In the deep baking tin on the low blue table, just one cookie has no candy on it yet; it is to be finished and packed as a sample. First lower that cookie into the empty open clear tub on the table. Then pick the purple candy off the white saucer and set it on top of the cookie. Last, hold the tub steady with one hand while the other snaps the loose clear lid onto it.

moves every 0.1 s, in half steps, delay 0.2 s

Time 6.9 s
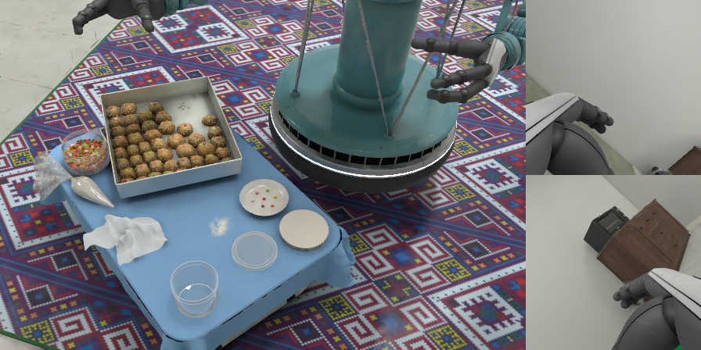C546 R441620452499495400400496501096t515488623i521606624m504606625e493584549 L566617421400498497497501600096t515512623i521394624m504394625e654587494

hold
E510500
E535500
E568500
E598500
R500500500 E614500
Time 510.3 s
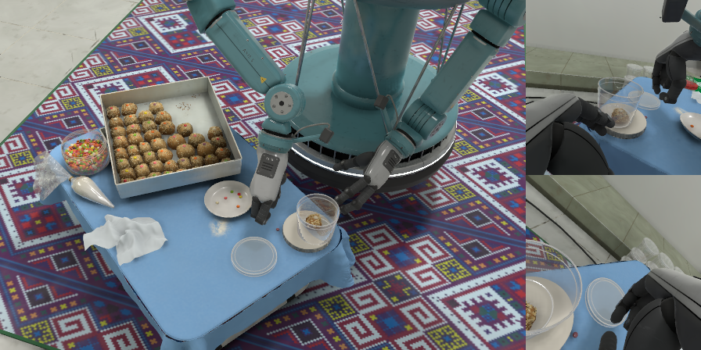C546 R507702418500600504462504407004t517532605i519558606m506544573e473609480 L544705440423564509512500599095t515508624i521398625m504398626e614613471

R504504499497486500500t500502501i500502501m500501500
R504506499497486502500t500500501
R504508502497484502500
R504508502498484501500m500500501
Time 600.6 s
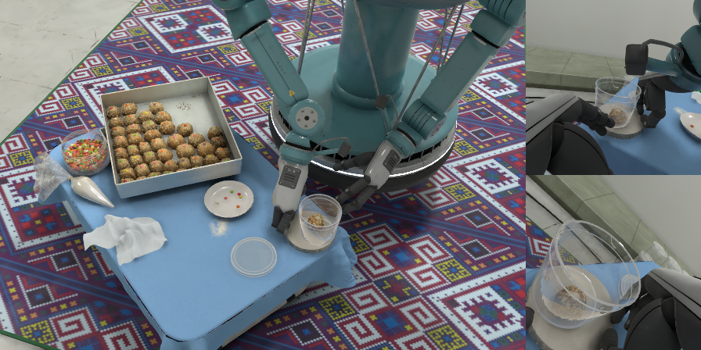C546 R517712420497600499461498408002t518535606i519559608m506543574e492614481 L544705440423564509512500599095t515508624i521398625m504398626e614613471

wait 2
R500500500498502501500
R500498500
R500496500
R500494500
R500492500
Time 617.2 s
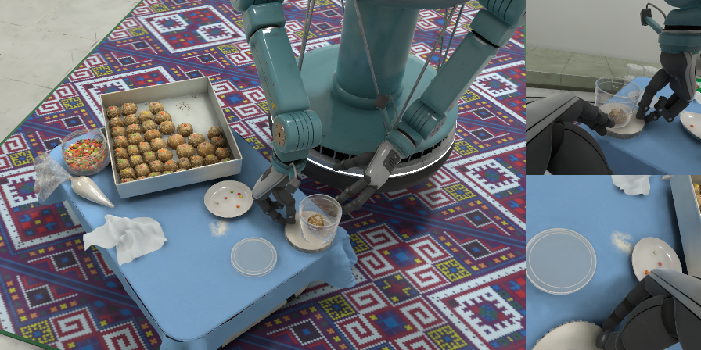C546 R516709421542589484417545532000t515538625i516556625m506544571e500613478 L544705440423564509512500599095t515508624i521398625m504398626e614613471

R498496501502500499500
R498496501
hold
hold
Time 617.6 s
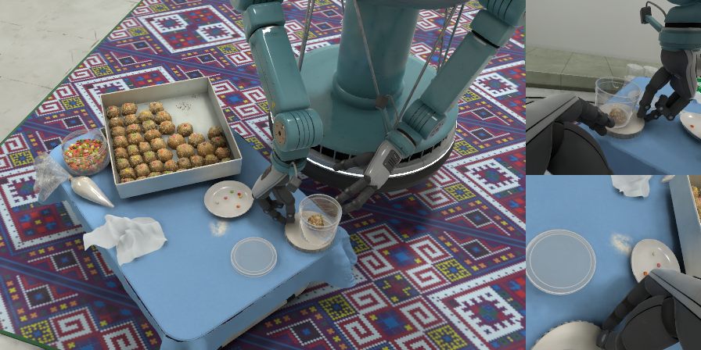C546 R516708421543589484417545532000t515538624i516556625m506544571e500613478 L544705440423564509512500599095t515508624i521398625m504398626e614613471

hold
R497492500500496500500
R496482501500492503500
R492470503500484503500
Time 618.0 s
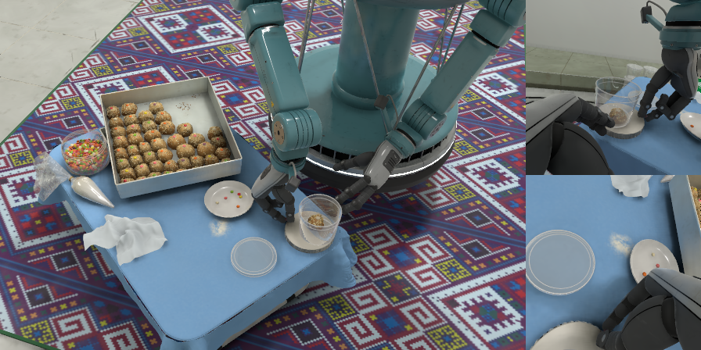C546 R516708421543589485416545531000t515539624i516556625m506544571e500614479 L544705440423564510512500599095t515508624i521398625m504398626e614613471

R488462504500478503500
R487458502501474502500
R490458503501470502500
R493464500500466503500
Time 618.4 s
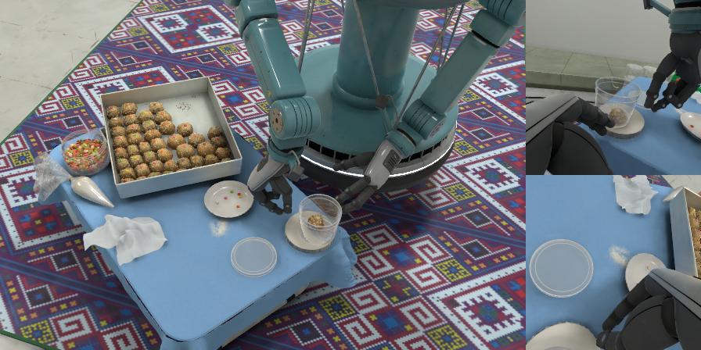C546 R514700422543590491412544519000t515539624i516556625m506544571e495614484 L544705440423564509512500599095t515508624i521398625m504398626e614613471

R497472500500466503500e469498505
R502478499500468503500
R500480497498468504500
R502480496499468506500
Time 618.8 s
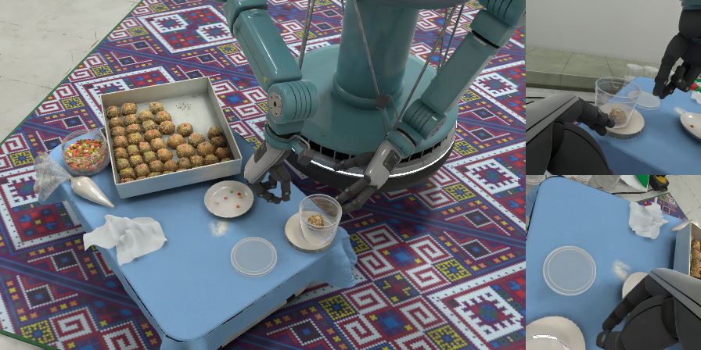C546 R513694422542591501409542497000t515539624i516556625m506544571e489614486 L544705440423564509512500599095t515508624i521398625m504398626e614613471

R502482496501468504500
R505484496500468503500
R503484498500468503500
R506486498500466503500
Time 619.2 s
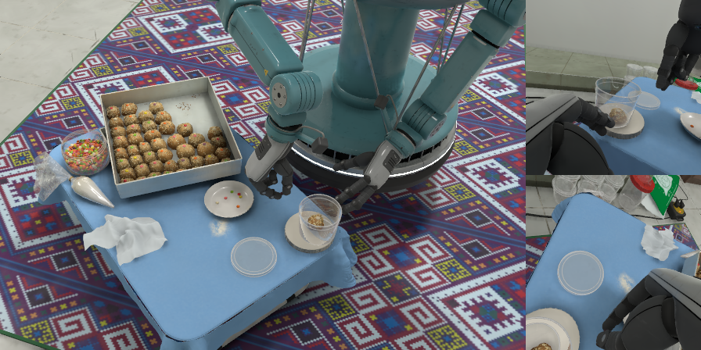C546 R513690422537592510411539475000t515539624i516556625m506544571e486613486 L544705440423564509512500599095t515508624i521398625m504398626e614613471

R508490497498466501500
R509494496497468500500e480494493
R512496496497468500500e481494491
R512498496498468501500e484496492
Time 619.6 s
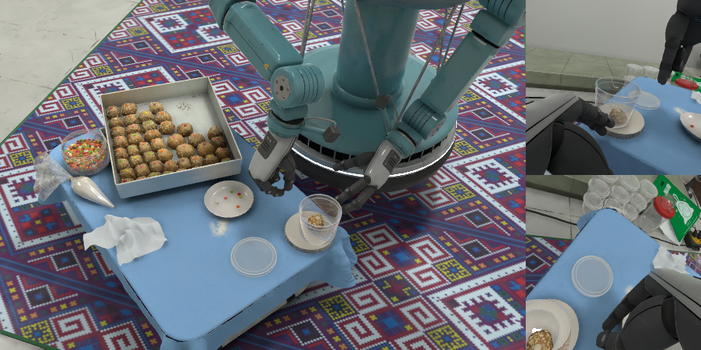C546 R515687422533593517420537454000t515539624i516556625m506544571e482612485 L544705440423564510512500599095t515508624i521398625m504398626e614613471

R512498496497468500500
R512498496497468500500
R512498496496468501500
R512498496496466501500
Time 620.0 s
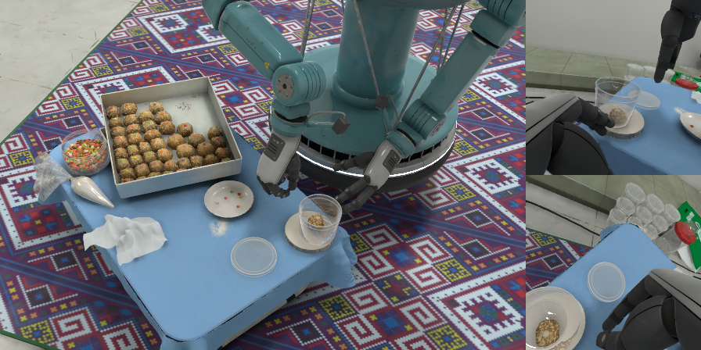C546 R517687421528593523433536435000t515539624i516556625m506544571e479612483 L544705440423564509512500599095t515508624i521398625m504398626e614613471

R513500498497466500500
R512500496497468500500
R512500496497468500500
R512498496497468500500
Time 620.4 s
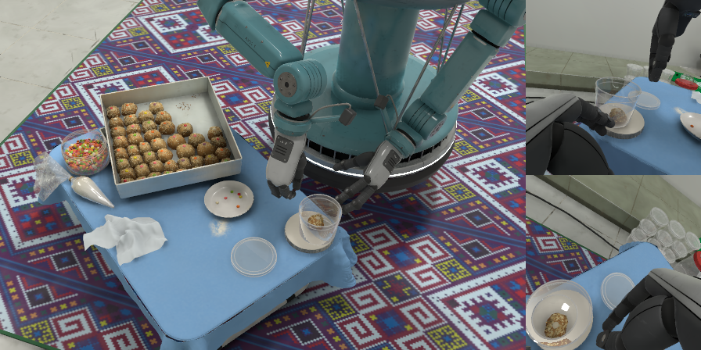C546 R520687420521594526450534420000t515539624i516556625m506544571e477611482 L544705440423564509512500599095t515508624i521398625m504398626e614613471

R513498498497468500500e485492486
R513498498497468500500e485492483
R513498498496468501500
R513500498496468501500
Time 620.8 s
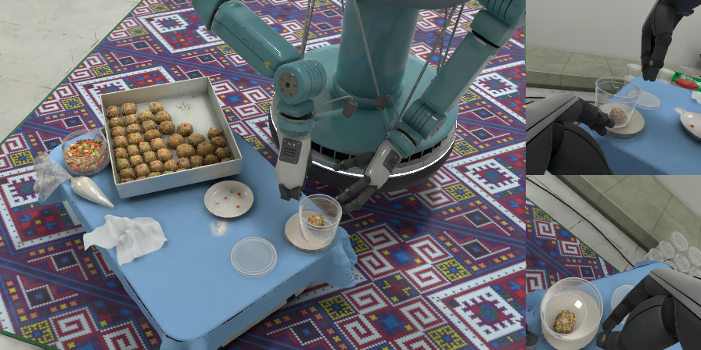C546 R522686420514595529471532410000t515539624i516556625m506544571e474609479 L544705440423564509512500599095t515508624i521398625m504398626e614613471

R513500498497466500500
R510500497499466498500
R510500497499468498500
R512502496499468498500
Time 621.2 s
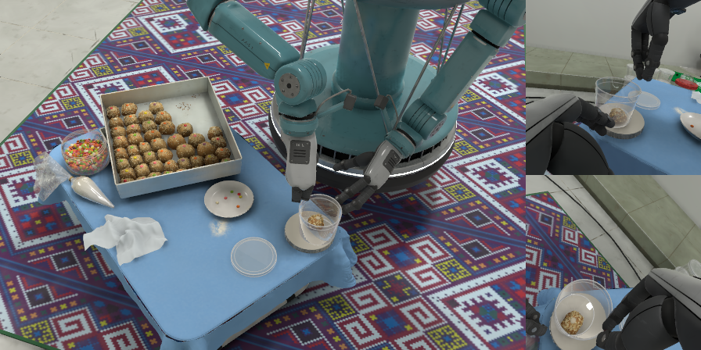C546 R524686419507595529494530405000t515539624i516556625m506544571e472608476 L544705440423564509512500599095t515508624i521398625m504398626e614613471

R512504496499468498500
R510506497498468497500
R510506497499468496500
R510506497499468496500e492488471
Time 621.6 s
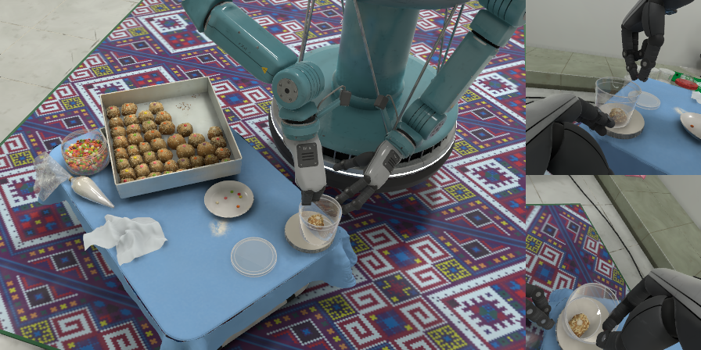C546 R527687419501596529517528406000t515539624i516556625m506544571e471607473 L544705440423564509512500599095t515508624i521398625m504398626e614613471

R511504495499468496500
R509504496500468497500
R512504496500468497500
R512506496498466497500
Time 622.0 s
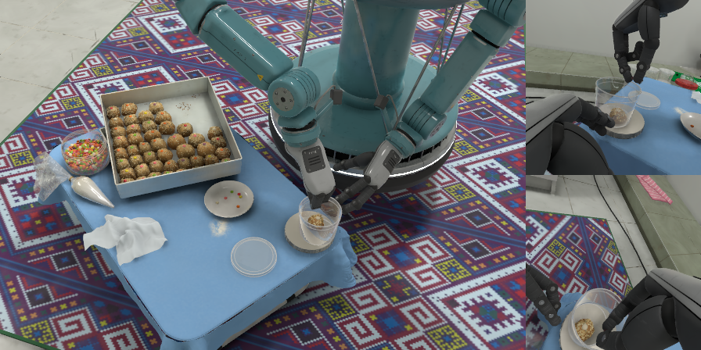C546 R529688418497596528540527412000t515539624i516556625m506544571e469604467 L544705440423564509512500599095t515508624i521398625m504398626e614613471

R510506497498468497500
R509504499500472497500
R509504499500476497500
R506502498499482498500
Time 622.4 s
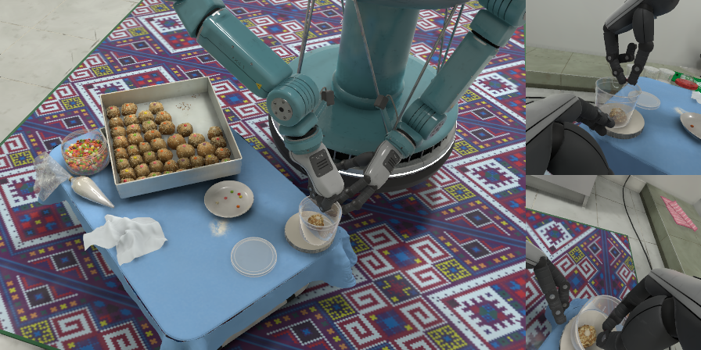C546 R531690417492596526559526424000t515539624i516556625m506544571e470602462 L544705440423564509512500599095t515508624i521398625m504398626e614613471

R504502499499488498500
hold
R500500500502498499500
R500500500
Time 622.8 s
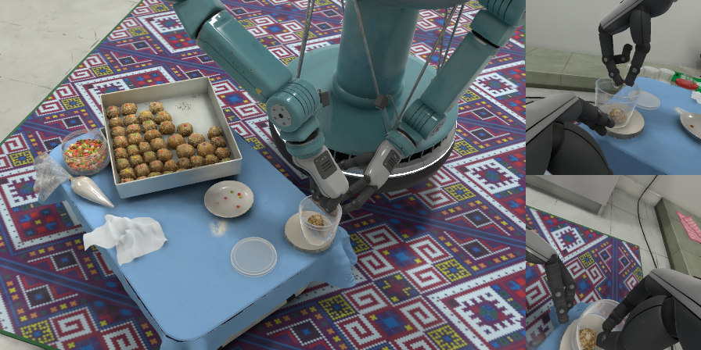C546 R532690417491596525567524430000t515539624i516556625m506544571e470601459 L544705440423564509512500599095t515508624i521398625m504398626e614613471

hold
hold
hold
R500508503
R501516504
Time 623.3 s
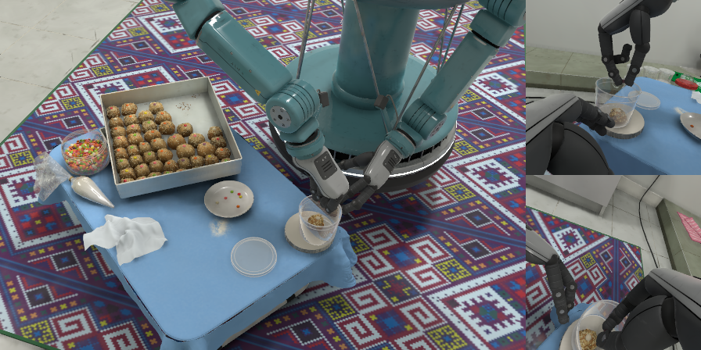C546 R532690417491596526567525430000t515539624i516556625m506544571e470601459 L544705440423564509512500599095t515508624i521398625m504398626e614613471

R501520504
R501520504498498501500
R500518503
R500514500500500500500
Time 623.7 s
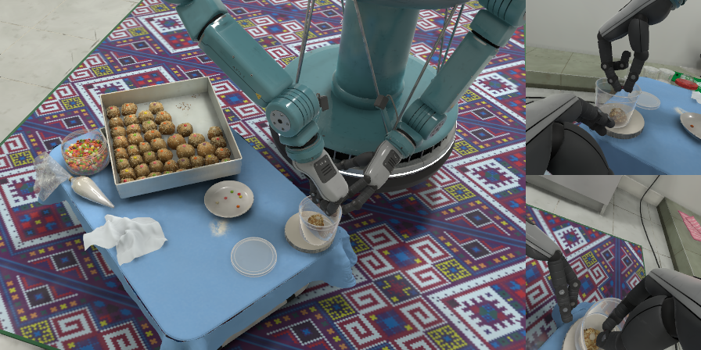C546 R532694418491596525567525430000t515539624i516556625m506544571e472602460 L544705440423564509512500599095t515508624i521398625m504398626e614613471

R500512500
R500512500
R500512500
R500512500
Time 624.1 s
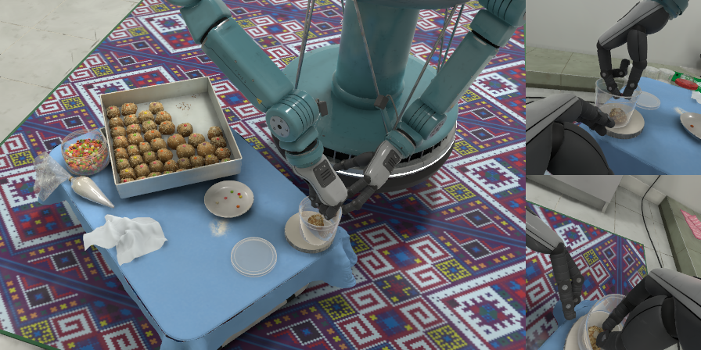C546 R532697418491596525567525430000t515539624i516556625m506544571e474603459 L544705440423564509512500599095t515508624i521398625m504398626e614613471

R500512500
R500510500
R500506500
hold
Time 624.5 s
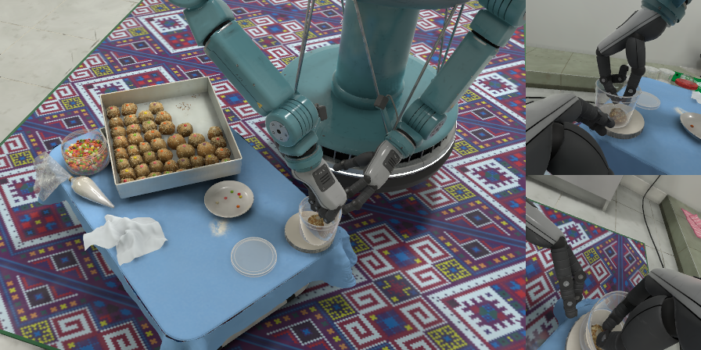C546 R532699418491596525567525430000t515539624i516556625m506544571e476604459 L544705440423564510512500599095t515508624i521398625m504398626e614613471

hold
R500502500
R500506500
R500506500
R500506500
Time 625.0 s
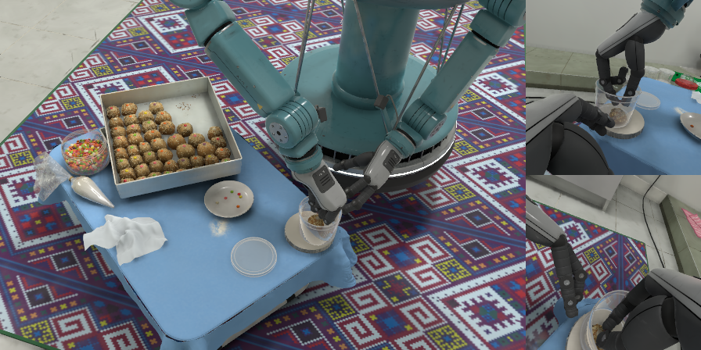C546 R532700418491596525567525430000t515539624i516556625m506544571e476604459 L544705440423564509512500599095t515508624i521398625m504398626e614613471

hold
R500504500
hold
hold
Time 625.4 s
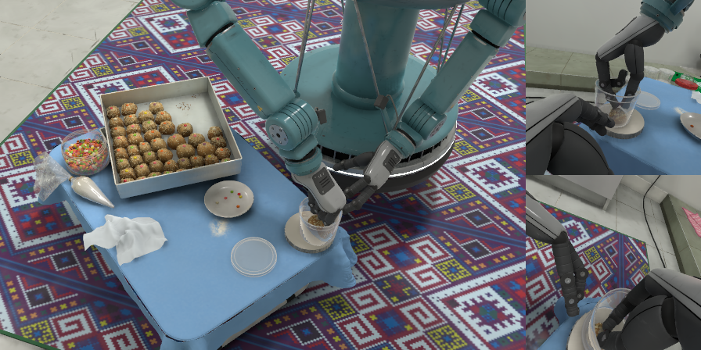C546 R532701418491596525567525430000t515539624i516556625m506544571e477604459 L544705440423564509512500599095t515508624i521398625m504398626e614613471

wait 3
R500500500498500497500
R500500500496500495500
R501500502495500494500
R500500500492500493500
